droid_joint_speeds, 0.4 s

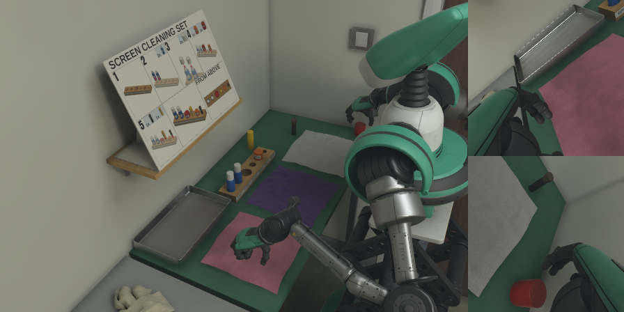R joints -49 32 49 131 39 -58 -8, 274 -522 75, -3 -34 -94, 100 -6 -1, 64, tips 15 7 124, 24 87 125, 7 86 125, -10 40 66, -21 39 59. L joints -41 44 30 143 39 -65 22, 327 329 86, -1 -1 -100, -100 0 1, 47, tips 15 -16 124, 24 -77 125, 7 -78 125, -10 -40 66, -22 -39 60. Torso joints 282. Base. Camera -90 1070 1029, 43 -70 -57, -87 -49 -5

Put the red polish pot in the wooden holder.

[0.03, 0.01, -0.07, -0.09, -0.03, 0.08, -0.02, 0.33, 0.000, 0.000, 0.000, 0.000, 0.000, 0.000, 0.000, 0.000, 0.000, 0.000, 0.000, 0.000, 0.000, 0.000, 0.000, 0.00, 0.00, 0.00, 0.00, 0.00, 0.00, 0.00, 0.51, 0.000, 0.000, 0.000, 0.000, 0.000, 0.000, 0.000, 0.000, 0.000, 0.000, 0.000, 0.000, 0.000, 0.000, 0.000, 0.000, 0.000, 0.000, 0.000]
